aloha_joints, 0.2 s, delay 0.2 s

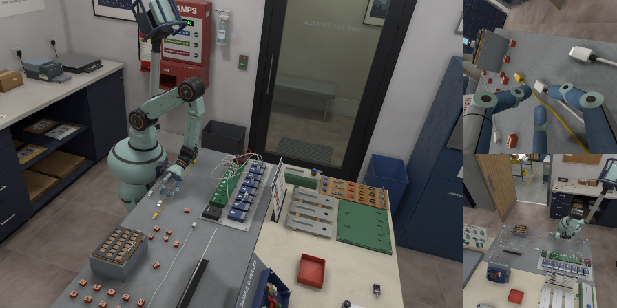R joints 9 41 141 -93 59 9, 236 -261 922, -16 -85 -50, 10 49 -86, 26, tips 0 -21 146, 18 10 146, -18 11 146. Torso joints 315. Base. Camera 877 -1500 2023, -21 82 -53, 95 29 8
[0.164, 0.723, 2.463, -1.620, 1.032, 0.153, 0.18, 0.000, -0.021, 0.146, 0.018, 0.010, 0.146, -0.018, 0.011, 0.146, 0.315, 0.000, 0.000, 0.000]

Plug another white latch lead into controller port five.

[0.274, 0.769, 2.421, -1.723, 1.037, 0.156, 0.19, 0.000, -0.021, 0.146, 0.019, 0.010, 0.146, -0.018, 0.010, 0.146, 0.315, 0.000, 0.000, 0.000]
